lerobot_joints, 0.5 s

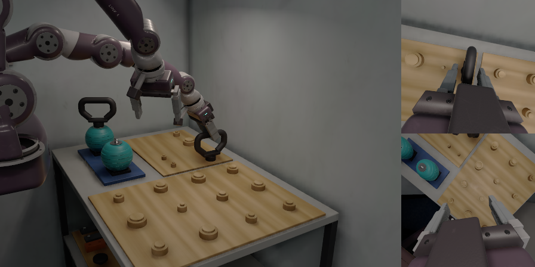R joints -12 -4 41 102 36 26 -69, 431 -55 281, 27 32 -91, 76 -65 0, 94. L joints -3 71 19 32 -4 28 6, 728 161 106, 50 0 -87, 1 -100 0, 48. Torso joints 798. Base. Camera 23 -967 579, 48 81 -33, 86 -50 1
{"right_j1.pos": -11.6, "right_j2.pos": -4.4, "right_j3.pos": 41.0, "right_j4.pos": 102.2, "right_j5.pos": 36.3, "right_j6.pos": 25.8, "right_j7.pos": -69.1, "right_grip.pos": 100, "left_j1.pos": -2.9, "left_j2.pos": 71.0, "left_j3.pos": 19.4, "left_j4.pos": 31.9, "left_j5.pos": -3.6, "left_j6.pos": 27.9, "left_j7.pos": 6.2, "left_grip.pos": 51, "t1.pos": 798.1, "forward.pos": 0.0, "left.pos": 0.0, "turn_left.pos": 0.0}

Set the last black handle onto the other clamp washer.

{"right_j1.pos": -11.6, "right_j2.pos": -4.3, "right_j3.pos": 41.0, "right_j4.pos": 102.2, "right_j5.pos": 36.3, "right_j6.pos": 25.8, "right_j7.pos": -69.1, "right_grip.pos": 100, "left_j1.pos": -2.8, "left_j2.pos": 70.8, "left_j3.pos": 20.0, "left_j4.pos": 32.2, "left_j5.pos": -3.3, "left_j6.pos": 26.7, "left_j7.pos": 6.0, "left_grip.pos": 15, "t1.pos": 798.1, "forward.pos": 0.0, "left.pos": 0.1, "turn_left.pos": 0.0}
